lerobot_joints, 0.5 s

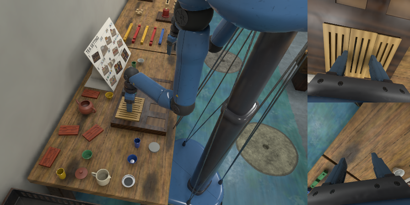R joints 11 13 81 0 -94 -12, 508 -301 117, 0 0 -100, 0 100 0, 64. L joints -1 -12 99 -1 -86 37, 356 214 61, 1 1 -100, -58 81 0, 55. Torso joints 817. Base. Camera -265 762 985, 44 -52 -73, -71 -70 8
{"right_j1.pos": 11.3, "right_j2.pos": 13.1, "right_j3.pos": 80.8, "right_j4.pos": 0.2, "right_j5.pos": -94.1, "right_j6.pos": -11.6, "right_grip.pos": 68, "left_j1.pos": -1.0, "left_j2.pos": -12.4, "left_j3.pos": 99.3, "left_j4.pos": -0.7, "left_j5.pos": -86.4, "left_j6.pos": 36.9, "left_grip.pos": 59, "t1.pos": 816.7, "forward.pos": 0.0, "left.pos": 0.0, "turn_left.pos": 0.0}

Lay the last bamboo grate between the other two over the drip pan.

{"right_j1.pos": 11.3, "right_j2.pos": 13.1, "right_j3.pos": 80.8, "right_j4.pos": 0.2, "right_j5.pos": -94.1, "right_j6.pos": -11.6, "right_grip.pos": 68, "left_j1.pos": -1.0, "left_j2.pos": -12.5, "left_j3.pos": 99.6, "left_j4.pos": -0.7, "left_j5.pos": -86.6, "left_j6.pos": 36.8, "left_grip.pos": 74, "t1.pos": 816.7, "forward.pos": 0.1, "left.pos": 0.0, "turn_left.pos": 0.0}
